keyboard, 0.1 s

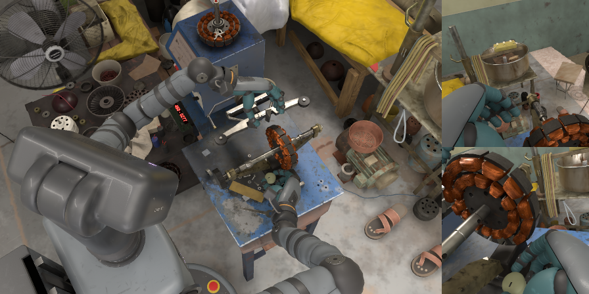R 73 1017 474, -49 59 65, 80 0 60, 14, tips 15 28 125, 15 70 125, 6 43 75, -10 40 66, -21 39 59. L 67 855 578, 34 86 -37, -87 14 -47, 56, tips 15 -12 124, 21 -83 126, 4 -83 125, -12 -83 122, -27 -85 109. Camera 1747, -6 87 49, 100 7 0

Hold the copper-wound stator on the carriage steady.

R> a2 w5 x14 thumb 2 14 -7 index 2 -14 -7 middle 0 0 -1 ring 0 0 -1 little 0 0 -1 L> f3
